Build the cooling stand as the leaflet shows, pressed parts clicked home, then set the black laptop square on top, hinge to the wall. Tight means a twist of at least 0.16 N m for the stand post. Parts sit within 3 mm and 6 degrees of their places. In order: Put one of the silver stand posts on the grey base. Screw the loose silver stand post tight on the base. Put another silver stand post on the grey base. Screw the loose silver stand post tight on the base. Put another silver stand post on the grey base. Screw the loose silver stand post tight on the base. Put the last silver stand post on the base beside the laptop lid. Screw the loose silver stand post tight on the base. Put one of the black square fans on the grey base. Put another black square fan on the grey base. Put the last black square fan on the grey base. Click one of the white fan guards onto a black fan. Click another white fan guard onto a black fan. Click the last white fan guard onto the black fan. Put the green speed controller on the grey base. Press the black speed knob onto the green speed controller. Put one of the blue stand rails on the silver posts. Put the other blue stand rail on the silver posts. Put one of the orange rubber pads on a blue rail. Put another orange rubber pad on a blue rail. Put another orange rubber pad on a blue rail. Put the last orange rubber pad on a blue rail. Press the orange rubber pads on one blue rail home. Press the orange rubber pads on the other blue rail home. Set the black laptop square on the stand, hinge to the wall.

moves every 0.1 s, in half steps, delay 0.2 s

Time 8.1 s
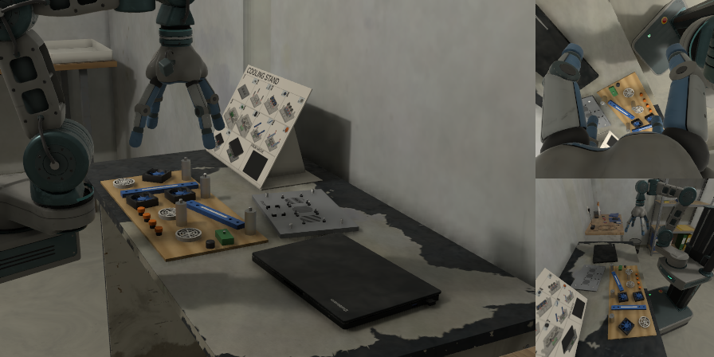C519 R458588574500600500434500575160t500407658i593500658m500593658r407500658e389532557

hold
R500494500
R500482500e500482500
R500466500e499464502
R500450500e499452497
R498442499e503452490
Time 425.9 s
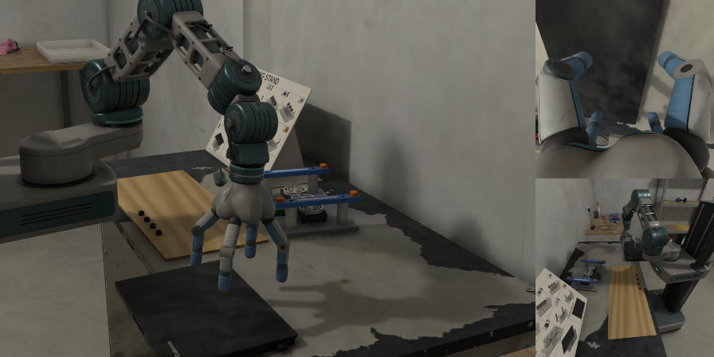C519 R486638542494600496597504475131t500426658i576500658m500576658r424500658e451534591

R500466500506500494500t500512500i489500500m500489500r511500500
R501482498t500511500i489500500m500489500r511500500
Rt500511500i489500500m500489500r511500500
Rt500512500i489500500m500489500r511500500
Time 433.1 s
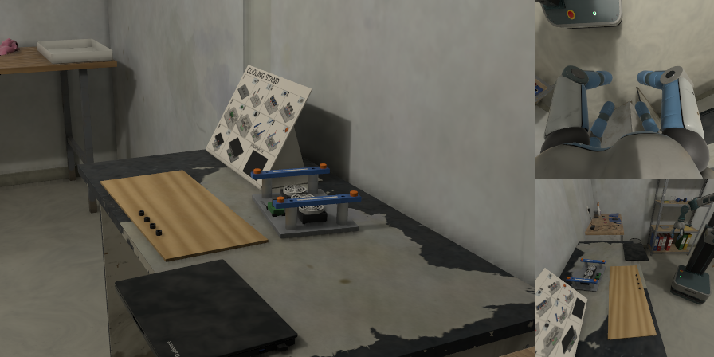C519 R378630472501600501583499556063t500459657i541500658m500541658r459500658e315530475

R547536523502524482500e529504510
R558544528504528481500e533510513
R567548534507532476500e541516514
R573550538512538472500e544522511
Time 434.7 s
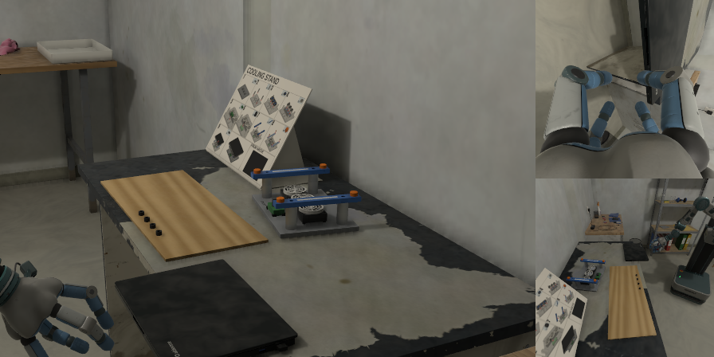C519 R430659505575563522556459428063t500459657i541500658m500541658r459500658e354553484

R503488524579526484500e566542507
R489484524577520487500e540548506
R479480520573514489500e531544504
R476484510569510492500e528548502
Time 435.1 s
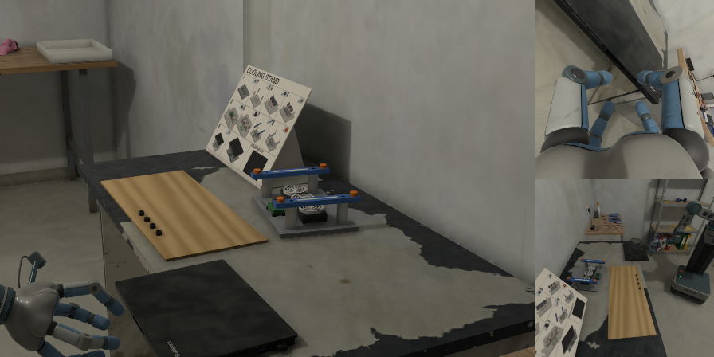C519 R432656511587538531534500406063t500459657i541500658m500541658r459500658e365561486

R474482502563506493500e522540500
R470478498558502494500e516538501
R471480497552500495500e512532501
R473482494546498497500
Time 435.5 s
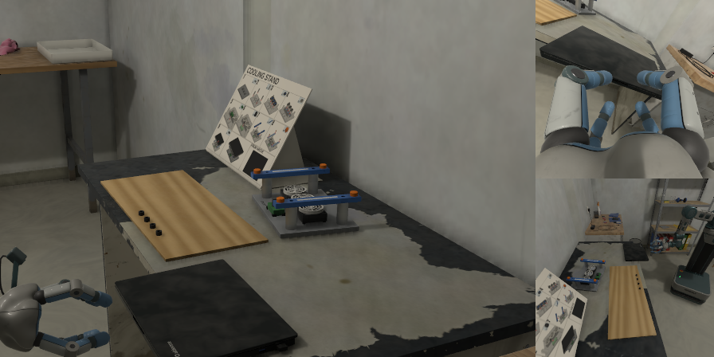C519 R427651514591517538528542414063t500459657i541500658m500541658r459500658e370569487

R475484495537496499500
R480486494530496499500
R485490494521498498500
R491496496513500499500
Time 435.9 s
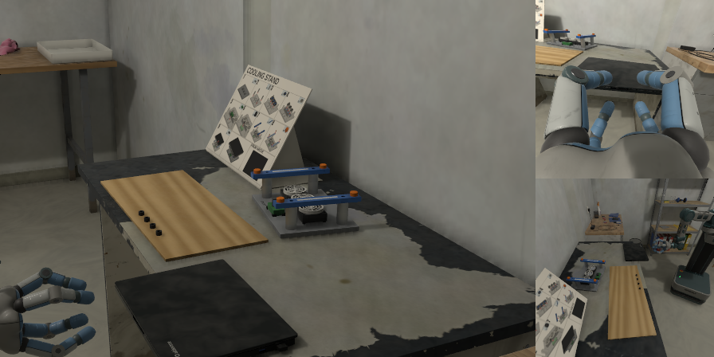C519 R421647513590504543530566431063t500459657i541500658m500541658r459500658e371574486

hold
hold
hold
R508510506
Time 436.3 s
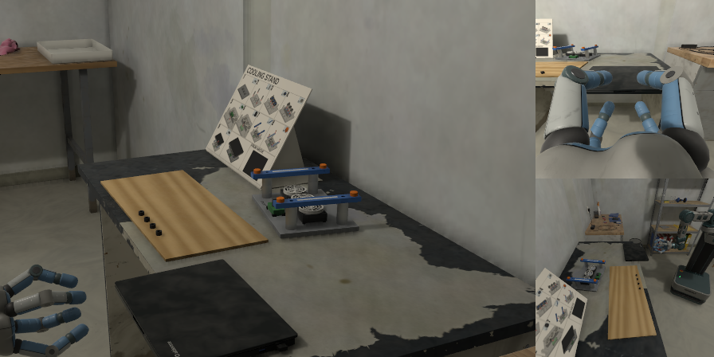C519 R419646512590500543530571436063t500459657i541500658m500541658r459500658e371575486

R518522510
R531538514
R539546517
R538546519
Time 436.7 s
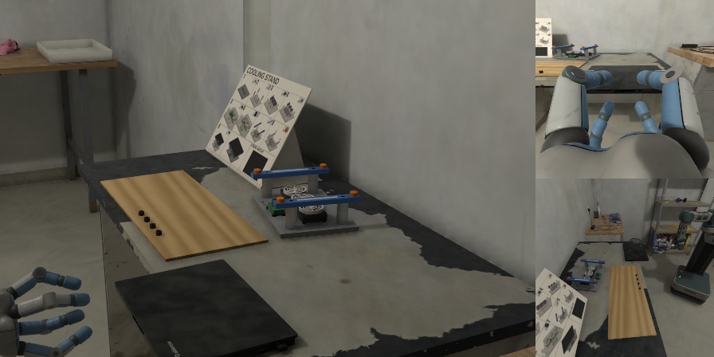C519 R422649513590500543531571436063t500459657i541500658m500541658r459500658e371579486

R532538517
R521526512
R513516506
R505508503
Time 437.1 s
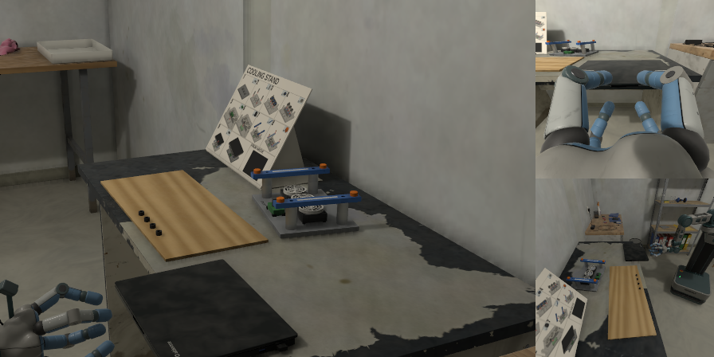C519 R430658517590500543531571437063t500459657i541500658m500541658r459500658e370587485

hold
hold
hold
hold
hold
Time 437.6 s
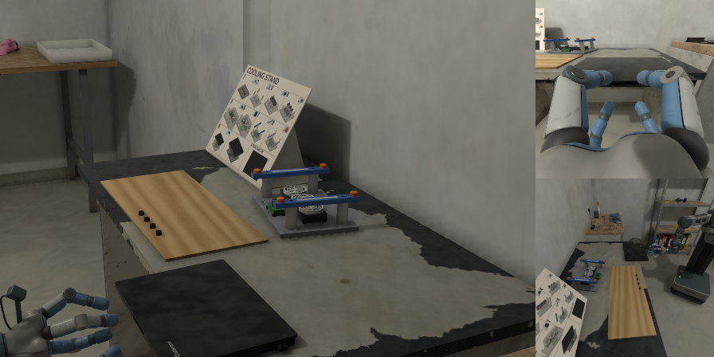C519 R431660517590500543530571436063t500459657i541500658m500541658r459500658e370588485

hold
R508502506
R519504511
R532506520
R545506526
R551504528
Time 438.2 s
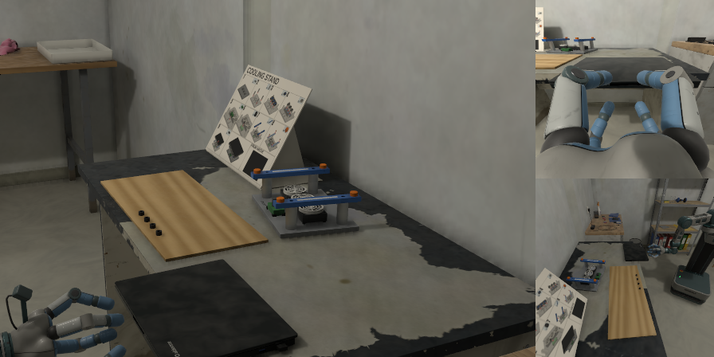C519 R434661520590500543530571436063t500459657i541500658m500541658r459500658e370589485

R553504529
R554500527
R554500527500500500500
R553498525
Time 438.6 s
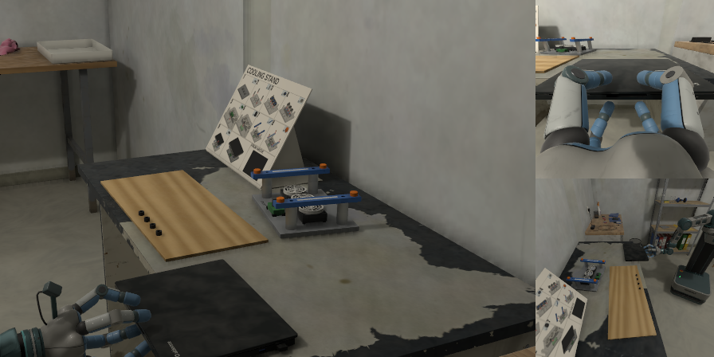C519 R446661526590500543531571436063t500459657i541500658m500541658r459500658e368593485

R550500522
R542500519
R535500517
R525498510
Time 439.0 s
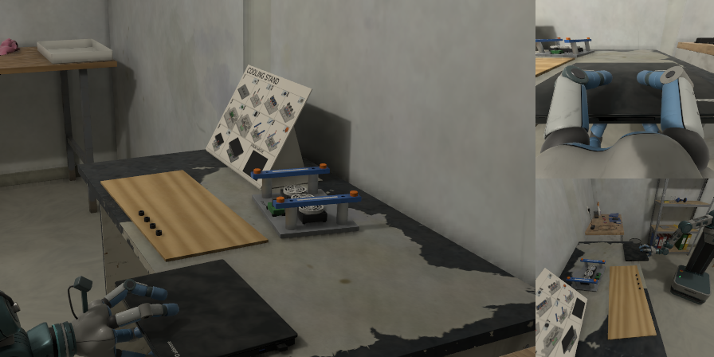C519 R456661531590499543531571437063t500459657i541500658m500541658r459500658e365599486

R514498507
hold
R502500501
hold
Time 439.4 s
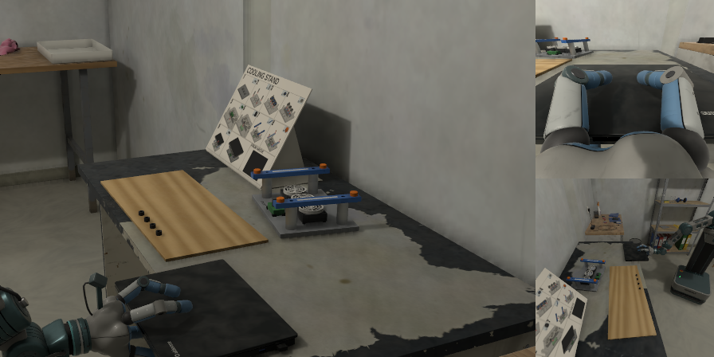C519 R460661532590500543531571436063t500459657i541500658m500541658r459500658e364602486

hold
Rt500504501i494500500m500494500r506500500
hold
Rt500504501i494500500m500494500r506500500
Rt500506500i494500500m500494500r506500500
Rt500506500i494500500m500494500r506500500
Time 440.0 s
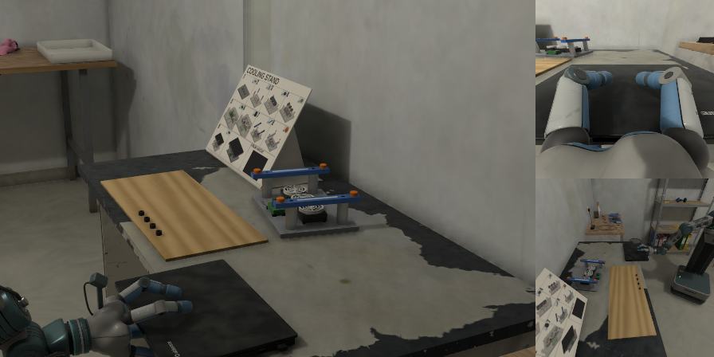C519 R460661532590500543531571436055t500463658i536500658m500536658r464500658e364602486

Rt500507500i494500500m500494500r506500500
Rt500506500i494500500m500494500r506500500
Rt500506500i494500500m500494500r506500500
Rt500506500i494500500m500494500r506500500
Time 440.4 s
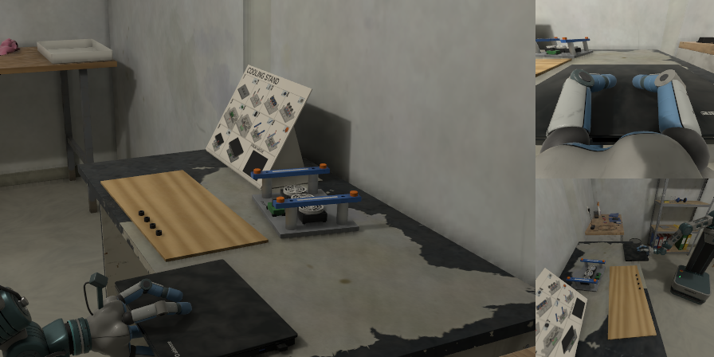C519 R460661532590500543531571436041t500470658i529500658m500530658r471500658e364602486

Rt500506500i494500500m500494500r506500500
Rt500506500i494500500m500494500r501500500
Rt500507497i491500496m500491496r510500496
Rt500518490i473500484m500473485r528500484
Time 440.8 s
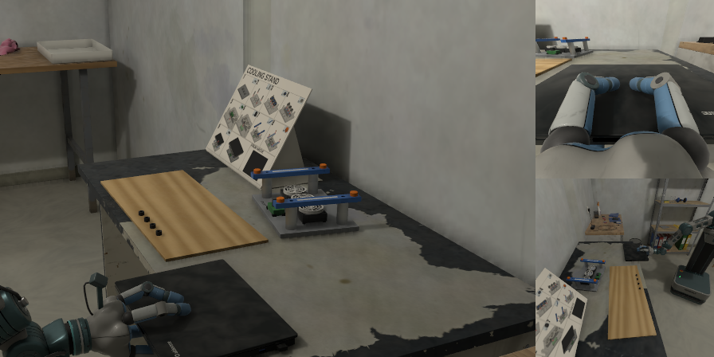C519 R459661532590500543531571436029t500477659i524500659m500524658r476500659e364602486

Rt500528481i459500469m500459470r543500469
Rt500530479i456500465m500455465r546500464
Rt500529481i457500466r545500465
Ri458500467m500457467r544500466
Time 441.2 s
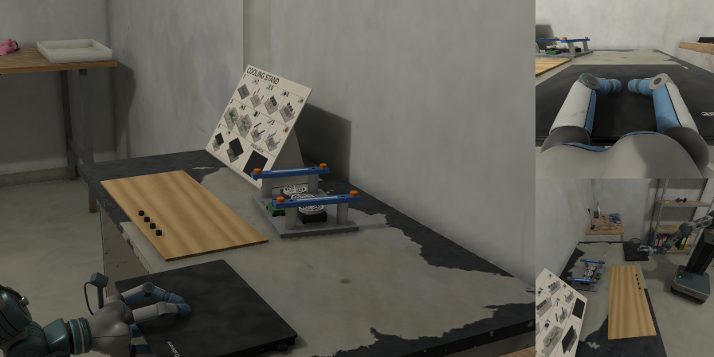C519 R460661532590500543530571436022t500480656i520500657m500521657r479500657e363602486

hold
Rt500528482
hold
R498496499499500497500e506496502
R498490499502500494500
R498478499504500491500
R498462499507498486500
R502438501508498481500
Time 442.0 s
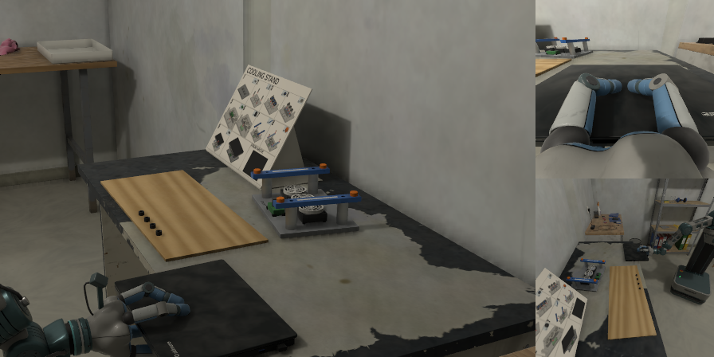C519 R460661532590499543531571437022t500480656i520500656m500522657r478500657e364602487

R502418501508500481500
R502404501506500485500
R502396501
R502396501
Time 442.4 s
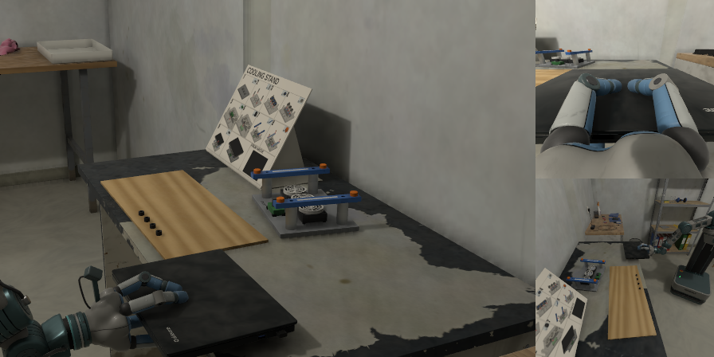C519 R459651532590489543537570439022t500480656i520500657m500521656r479500656e367594486

R494400505
R484414509
R479428512
R482446509
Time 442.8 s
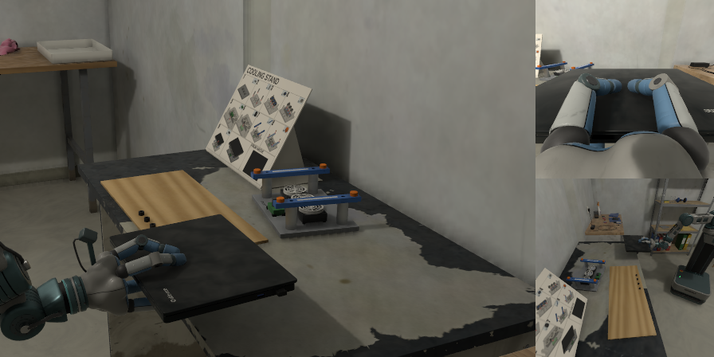C519 R458633532589489543538570439022t500480656i520500657m500521656r479500656e369575487

R486462510
R492474504
hold
hold
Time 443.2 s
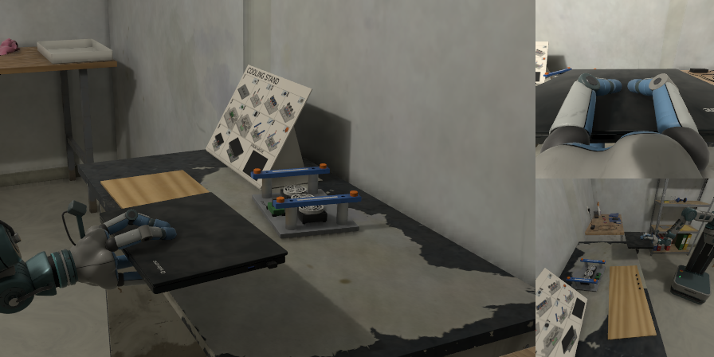C519 R455625534589489543538570440022t500480656i520500657m500521656r479500656e367569489

R500490500
hold
Ri457501466m499458467r543501467
hold
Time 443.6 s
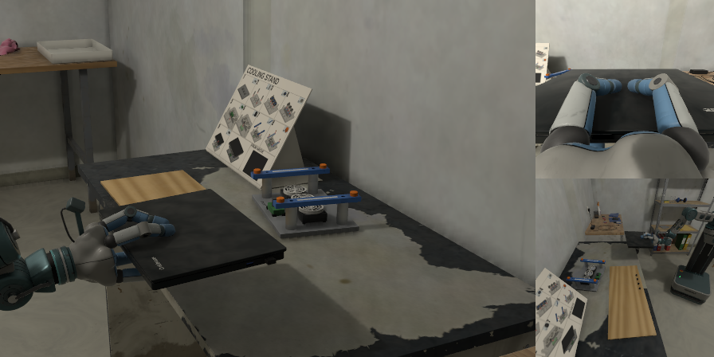C519 R455624534589488543539570440022t500480656i520500657m500521656r479500656e367569489

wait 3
R498488499
hold
R498488499503500495500
hold
hold
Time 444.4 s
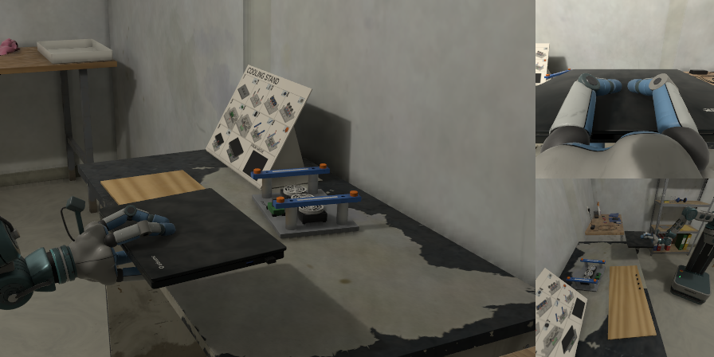C519 R455624534589488543539570440022t500480656i520500657m500521656r479500656e367568489

B501500500
B505500499
R497492501502500494500 B511500498
B518500497
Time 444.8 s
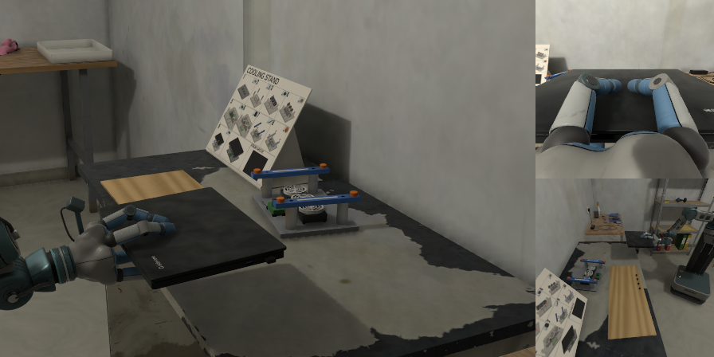C519 R455624534589487543539570440022t500480656i520500657m500521656r479500656e368568490

B525500496
B531500495
B537500494
B543500493
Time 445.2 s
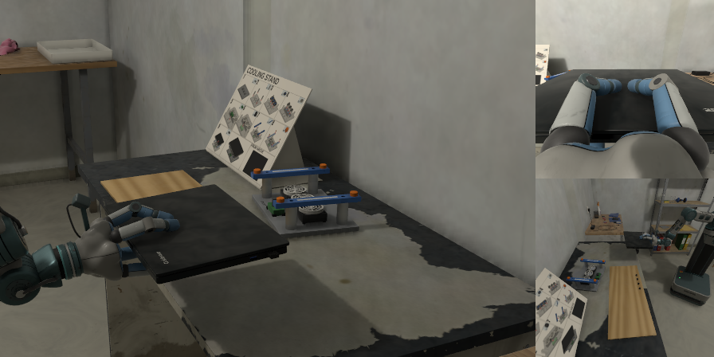C519 R457624541590487542539570440022t500480656i520500657m500521656r479500656e370569499

B549500491
B553499490
B557499490
Ri457501465m499458468r543501468 B561499491
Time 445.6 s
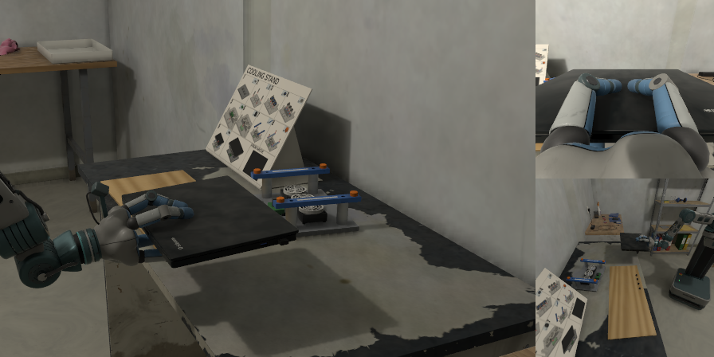C519 R463624557591487540537570439022t500480656i520500657m500521656r479500656e375569517

B565500491
B568499490
B570499488
B571499488
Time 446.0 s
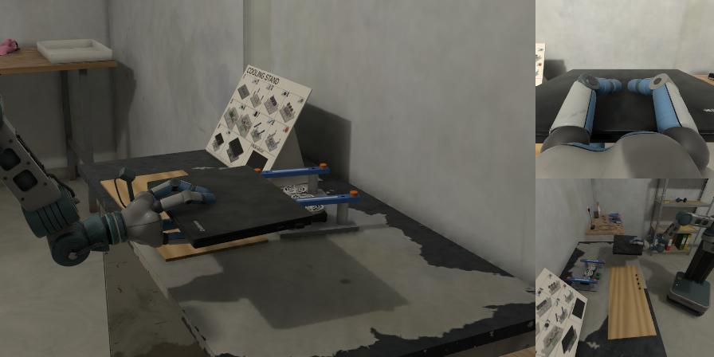C519 R471624578592487538536570438022t500480656i520500657m500521656r479500656e383569542

B572499489
B572499489
B572499489
B570499489
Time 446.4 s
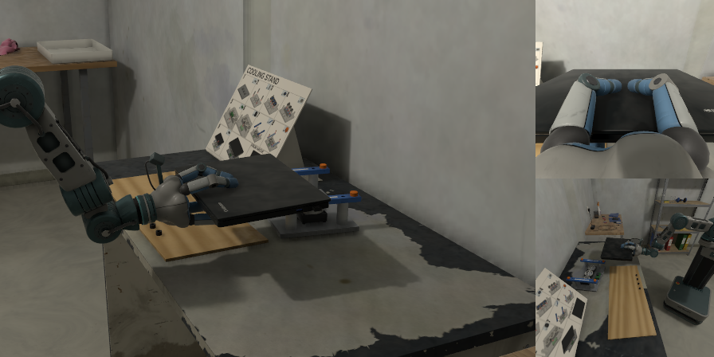C519 R482624601593487534533570437022t500480656i520500657m500521656r479500656e392569568

B569499489
B566499490
B563499490
B560500491
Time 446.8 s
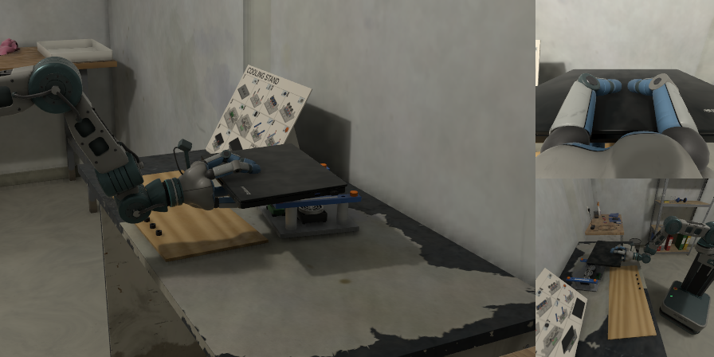C519 R493624624594487531531570435022t500480656i520500657m500521656r479500656e402569594

R499490497 B556500492
B551500491
B546500491
B541500492
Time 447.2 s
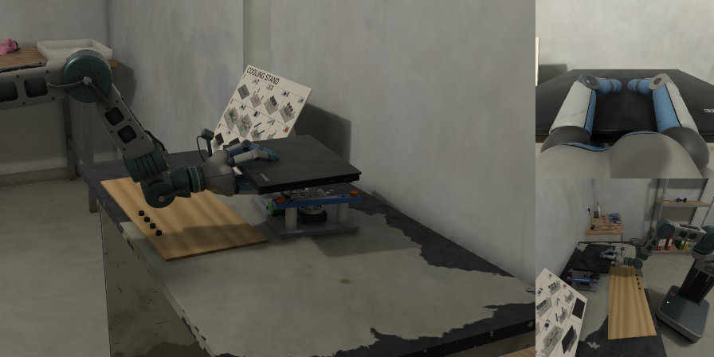C519 R503624644595487528529570435022t500480656i520500657m500521656r479500656e411569615

Rt500528482i457501464m499458468r543501467 B535500493
Ri457501464m499458468r543501467 B529500495
Ri457501464m499458468r543501467 B522500497
Ri457501464m499458468r543501468 B515500497
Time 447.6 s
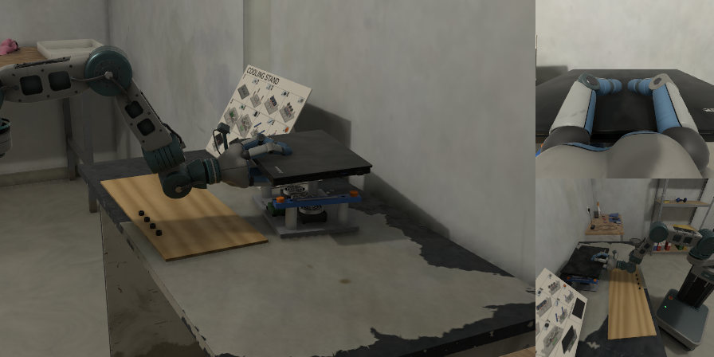C519 R510624656596487526528570434022t500480656i520500657m500521656r479500656e417569628

Ri457501464m499458468r543501468 B509500498
Ri457501464m499458468r543501468
Ri457501464m499458468r543501468
Ri456501464m499458468r543501468
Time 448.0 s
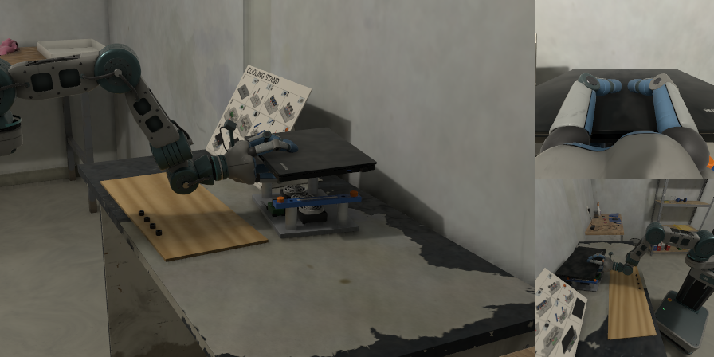C519 R513624660596487525527570434022t500480656i520500657m500521656r479500656e419569632

Ri456501464m499458468r543501468
Ri456501464m499458468r543501468
Ri456501464m499458468r543501468
Ri456501464m499458468r543501468
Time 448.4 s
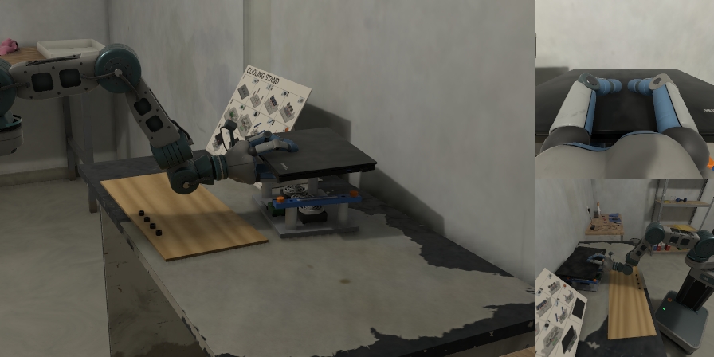C519 R513624660596487525527570434022t500480656i520500657m500521656r479500656e419569631

Ri456501464m498458468r543501468
Ri456501464m498458469r543501468
Ri456501464m498458469r543501468
R498492499i456501464m498458468r543501468
R494496498501500498500i456501464m498458468r543501468
R493502495499500502500i456501464m498458468r543501468
R492514492499500502500i456501464m498458469r543501468
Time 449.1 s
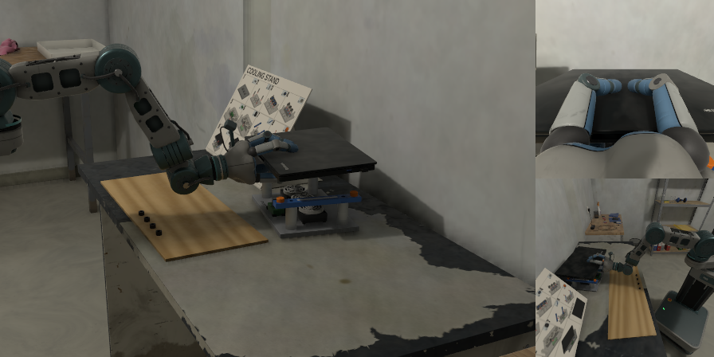C519 R512624659596487525527570434022t500480656i520500657m500521656r479500656e419569631

R492526492499500502500i456501464m498458469r543501468
R495528496i456501464m498458469r543501468
R498516499i456501464m498458469r543501468
R497502501i456501463m498458468r543501468
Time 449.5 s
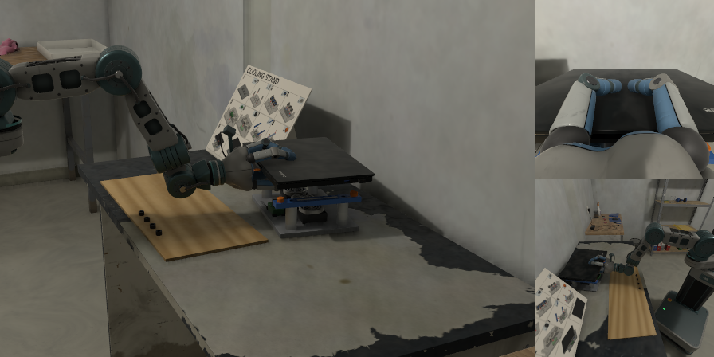C519 R511631658596492526524570433022t500480656i520500657m500521656r479500656e419571630

Rt500527483i456501463m498458468r543501468
R498492499502502496500i456501463m498458468r543501468
Ri456501463m498458468r543501468
R497490501502500496500i456501463m498458468r543501468
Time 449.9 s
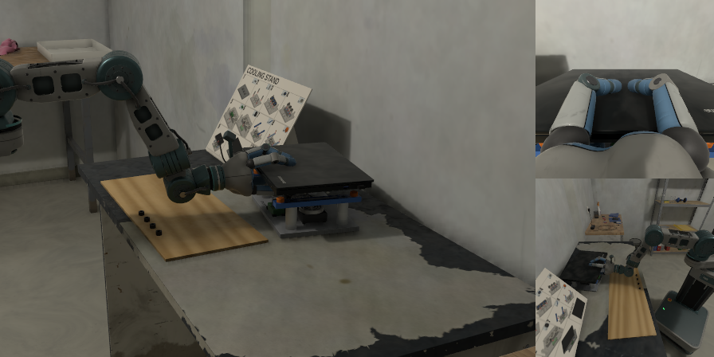C519 R511632658596492525523570433022t500480656i520500657m500521656r479500656e419572631

R498490499i456501463m498458468r543501468
Ri456501463m498458468r543501468
Ri456501463m498458468r543501468
Ri456501463m498458468r543501468
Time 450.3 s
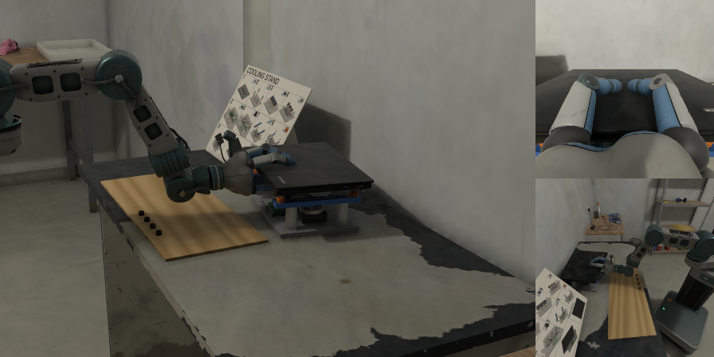C519 R511632658596492525523571433022t500480656i520500657m500521656r479500656e419572631

Ri456501463m498458468r543501468
Ri456501463m498458469r543501468
R500494500i456501463m498458469r543501468
R500502500501500494500i456501463m498458469r543501468
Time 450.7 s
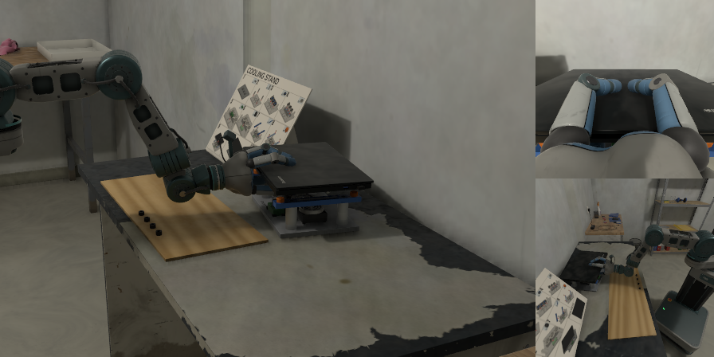C519 R511632658596492525523571433022t500480656i520500657m500521656r479500656e419572631

R500508500i456501463m498458469r543501468
R498510499i456501463m498458469r543501468
R498508499i456501463m498458469r543501468
R498508499i456501463m498458468r543501468
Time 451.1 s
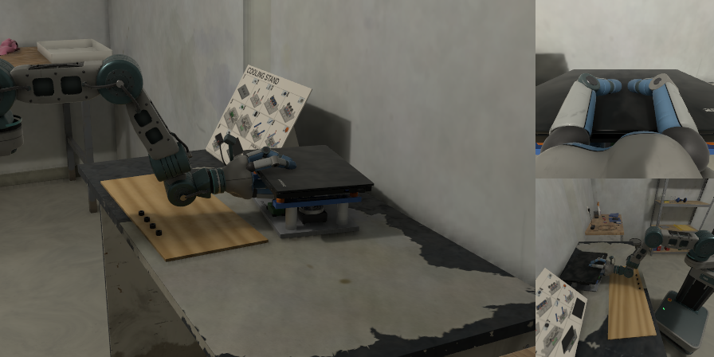C519 R512635658596491525524570433022t500480656i520500657m500521656r479500656e419575631

R498506499i456501463m498458469r543501468
R498504499i456501463m498458469r543501468
R498502499i456501463m498458469r543501468
R500500500i456501463m498458469r543501468
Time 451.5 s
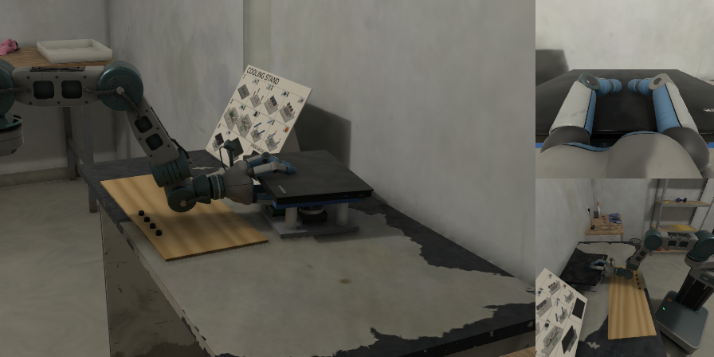C519 R511638658596491525524570433022t500480656i520500657m500521656r479500656e419579631

R500498500i456501463m498458469r543501468
R498498499i456501463m498458469r543501468
Ri456501463m498458469r543501468
R498500499i456501463m498458469r543501468
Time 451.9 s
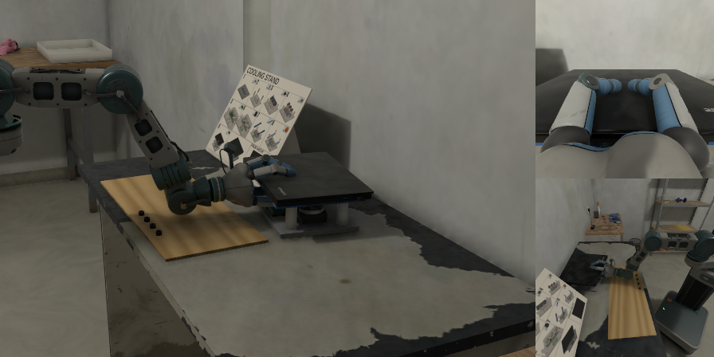C519 R512639658596491525524570433022t500480656i520500657m500521656r479500656e419580631

Ri456501463m498458469r543501468
Ri456501462m498458468r542501468
Ri456501462m498458468r542501468
Ri456501463m498458469r542501469
Ri456501463m498458469r542501469
Ri456501463m498458469r542501469
Ri456501462m498458469r542501468
R500494500i456501462m498458469r542501468
Ri456501462m498458469r542501468
Ri456501462m498458469r542501468
Ri456501462m498458469r542501468
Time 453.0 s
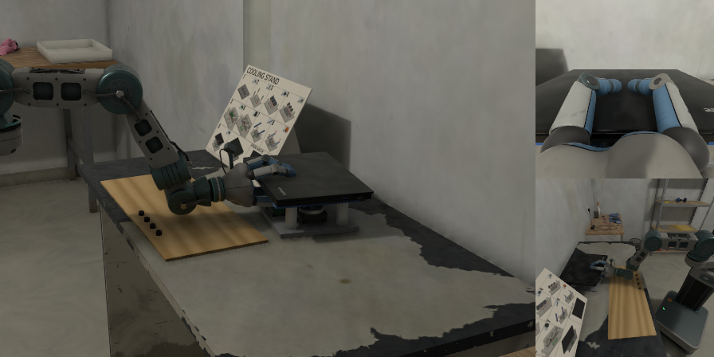C519 R512639658596491525524570433022t500480656i520500657m500521656r479500656e419580631

Ri456501462m498458469r542501469
Ri456501462m498458469r542501469
Ri456501462m498458469r542501469
Ri456501462m498458469r542501469
Ri456501462m498458469r542501469
R498498499500500500500t500516491i472501482m499474485r526501485
Rt500502499i497500499m500497499r503500499
Rt500498500i502500500m500502500r498500500
Rt500496500i504500500m500504500r496500500
Rt500491500i510500500m500509500r491500500
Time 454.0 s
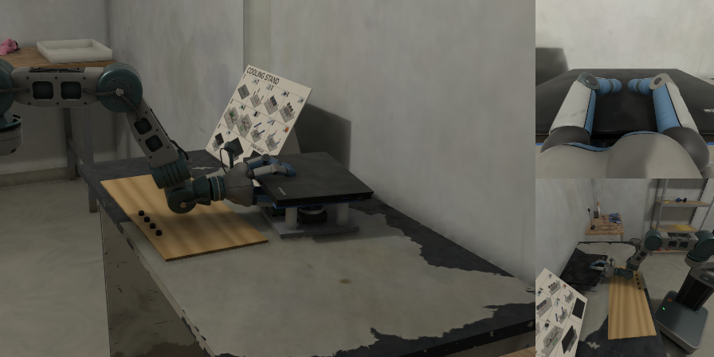C519 R511639658596492525523571433026t500478657i522500657m500523657r477500657e419579631

Rt500484500i517500499m500516500r484500500
Rt500487500i514500500m500517500r484500500
Rt500493500i507500500m500509500r491500500
Rt500499501m500501501r499500501
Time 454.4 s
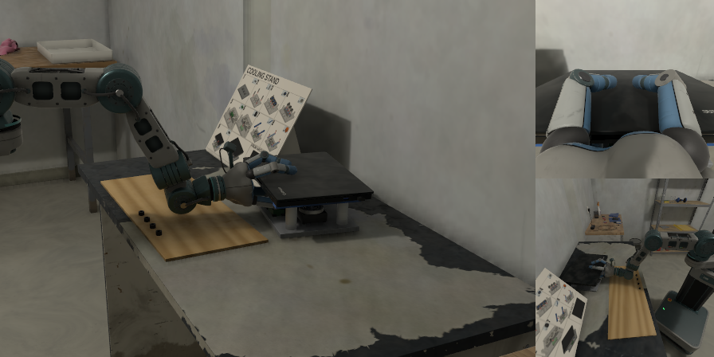C519 R511638658596491525524570433054t500463657i536500657m500537657r463500657e419580631

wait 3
Rm500499500
hold
hold
R500500500
hold
R502504501
hold
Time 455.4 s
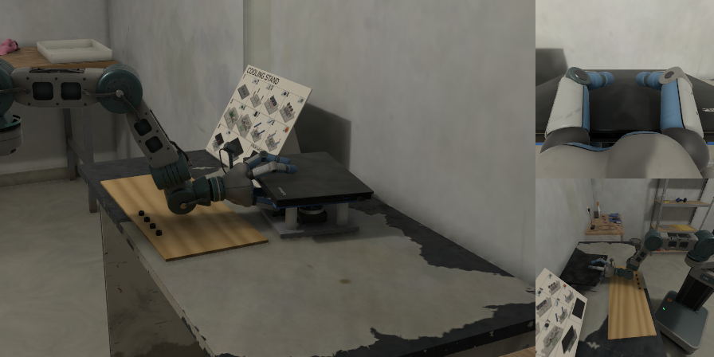C519 R511639658596491525524570433056t500462658i538500657m500538658r462500658e419580631

hold
hold
R488502497
R475502493499500502500
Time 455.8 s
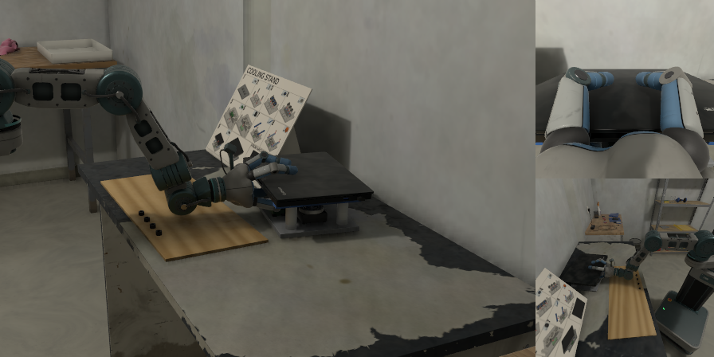C519 R512639658596491525524570433056t500462658i538500657m500538658r462500658e419580631

R457498488
R445496487498500504500
R437498484498500506500
R437496484499500506500
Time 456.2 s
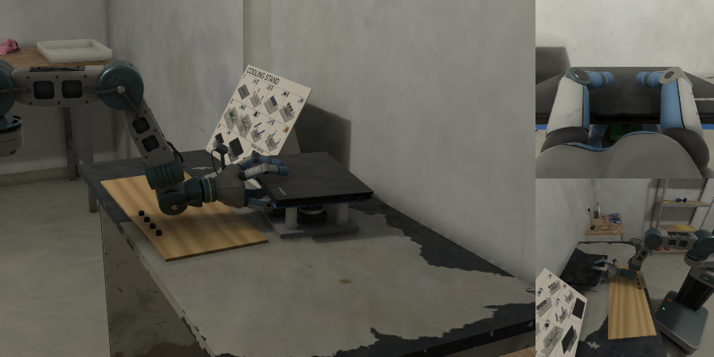C519 R503639656597493525522570433056t500462658i538500657m500538658r462500658e421576629

R435496483499498506500
R437492484498498506500
R449474487498500504500
R462456492
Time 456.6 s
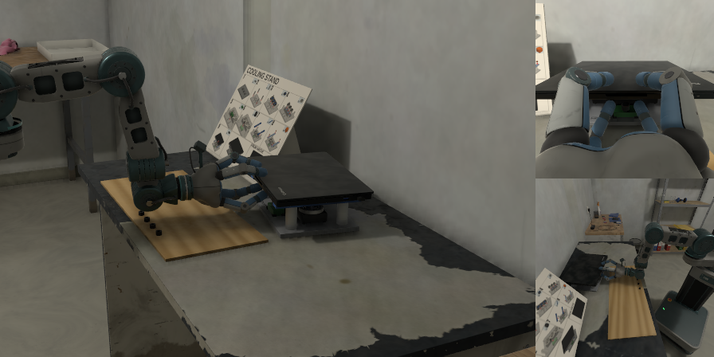C519 R490638652597499526519571432056t500462658i538500657m500538658r462500658e421569628

R474442495500500500500
R483436495
R488434497
R489438500
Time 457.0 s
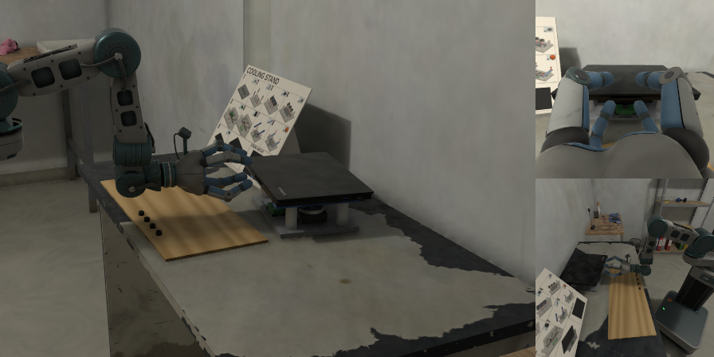C519 R484628651597500526518571432056t500462658i538500657m500538658r462500658e418557627

R490446498
R493456497
R496470498
R497482501
